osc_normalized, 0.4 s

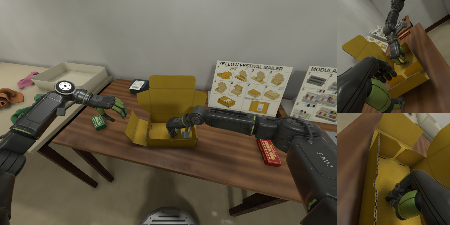R 497 -21 16, 1 2 -100, 44 90 2, 0, tips 13 45 118, 23 44 124, 3 47 123, -12 51 122, -28 53 109. L 503 244 149, 1 -36 -93, -1 93 -36, 48, tips 15 -15 124, 21 -78 125, 4 -78 125, -13 -78 121, -28 -81 109. Base. Head 0 45. Camera 102 1 584, 71 0 -71, 0 -100 0

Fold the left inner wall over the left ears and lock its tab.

[0.000, 0.002, 0.000, 0.000, 0.000, 0.000, 1.00, 0.000, 0.000, 0.000, 0.000, 0.000, 0.000, -0.006, 0.003, 0.001, 0.000, 0.000, 0.000, 0.000, 0.000, 0.000, 0.011, 0.150, -0.380, -0.350, -0.003, 0.004, 0.01, 0.000, 0.000, 0.000, 0.000, 0.000, 0.000, 0.000, 0.000, 0.000, 0.000, 0.000, 0.000, 0.000, 0.000, 0.000, 0.000, 0.000, 0.000, 0.000, 0.000]
